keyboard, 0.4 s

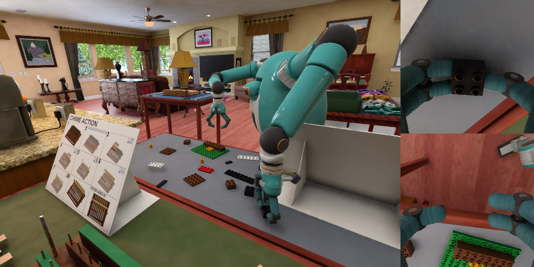R 92 368 1134, -1 100 0, 92 1 -39, 42, tips 0 -30 130, 12 29 131, -12 29 130. L 183 430 484, 0 100 1, 0 1 -100, 26, tips 0 23 129, 12 -20 130, -12 -21 130. Base. Camera 436, -1 33 94, 100 4 0

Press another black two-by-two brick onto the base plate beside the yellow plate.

R> a4 f7 s92 e1 L> a10 r17 w3 e5 x15
